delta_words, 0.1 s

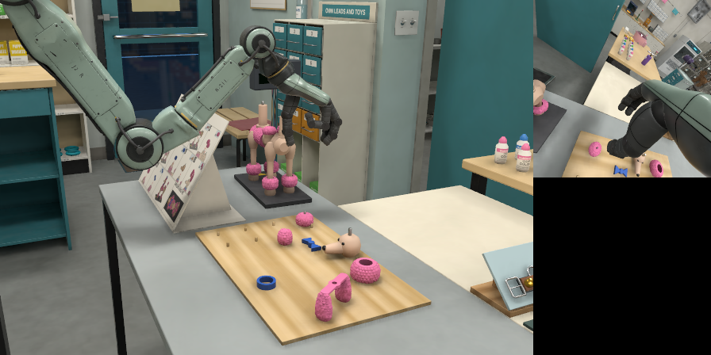R 100 322 1272, 2 100 2, 98 -2 19, 68, tips 19 13 149, 31 99 150, 8 100 150, -13 49 80. Camera 1327, 0 32 95, 100 0 0

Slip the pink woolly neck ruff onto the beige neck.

R right 19 down 22 near 57 tipaway 0 close 1t500500500i500500500m500500500r499500499
